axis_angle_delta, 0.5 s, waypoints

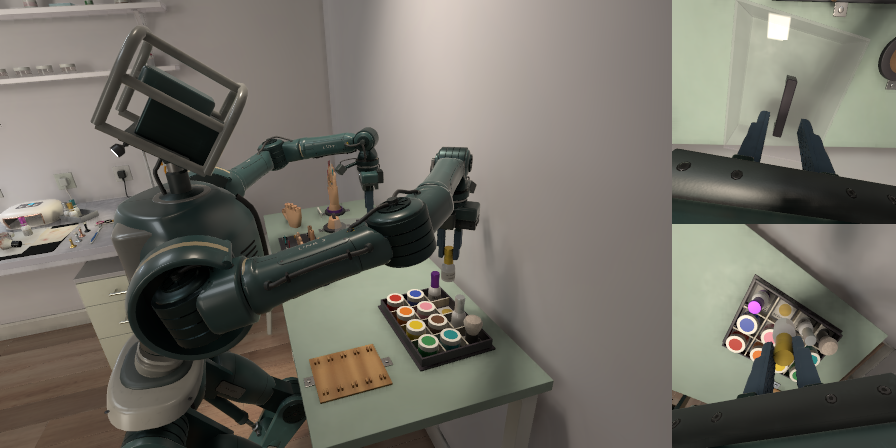R 560 -45 172, 0 0 -100, 73 -69 0, 21. L 499 321 161, 0 0 -100, 21 98 0, 34. Base. Camera 154 -710 596, 20 89 -41, 96 -25 -7

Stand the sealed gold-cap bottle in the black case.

right position: 0.0 -0.1 -8.3; rotation: -0.20 0.98 0.00 1.3; gripper: 1.7
left position: 0.0 0.0 0.0; gripper: 3.5
base: 0.0 0.0 0.0
